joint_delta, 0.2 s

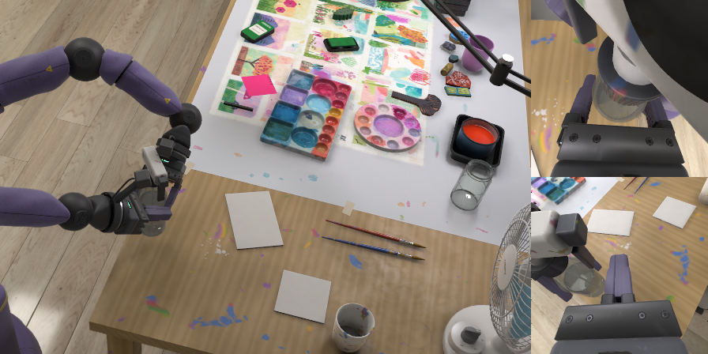R joints 129 -15 -136 67 -62 -3 -154, 486 214 170, 50 75 -43, 83 -55 0, 0. L joints -48 129 18 64 13 77 66, 429 256 120, 14 -84 -53, -99 -17 0, 55. Torso joints 257. Camera 928 -464 1180, -24 63 -74, 86 49 13

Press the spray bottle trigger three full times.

R539468465530582465479501 L501499500500500501500490
